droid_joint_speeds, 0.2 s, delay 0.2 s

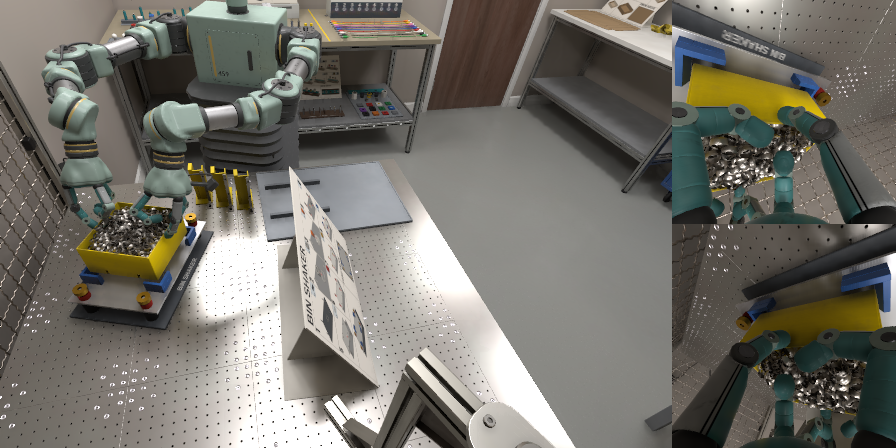R joints 92 22 -89 63 -126 83 74, 728 -145 154, 42 9 -90, -54 83 -17, 10, tips 0 -1 148, 17 10 108, -16 10 108. L joints 88 4 -79 51 -142 92 76, 729 22 155, 42 -6 -91, 52 84 19, 10, tips 0 1 147, 17 -9 108, -16 -10 108. Torso joints 326. Base. Camera 1279 432 767, -72 -4 -69, -12 99 6

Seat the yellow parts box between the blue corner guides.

[0.00, 0.00, 0.00, 0.00, 0.00, 0.00, 0.00, 0.82, 0.000, 0.000, 0.000, 0.000, 0.000, 0.000, 0.000, 0.000, 0.000, 0.00, 0.00, 0.00, 0.01, 0.00, 0.00, 0.00, 0.82, 0.000, 0.000, 0.000, 0.000, 0.000, 0.000, 0.000, 0.000, 0.000, 0.000, 0.000, 0.000, 0.00]
